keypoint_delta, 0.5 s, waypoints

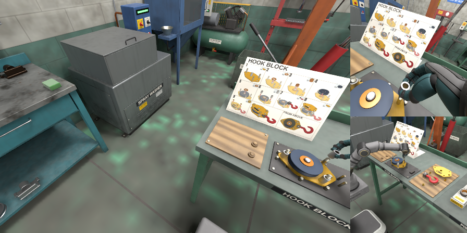R 590 470 295, -42 89 20, 43 0 90, 15, tips 12 25 104, 20 53 105, 5 52 105. Base. Camera 570, 0 69 72, 100 0 0

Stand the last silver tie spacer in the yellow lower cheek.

R501506500506500513493500486t501509498i499495498m500495498 B500500500
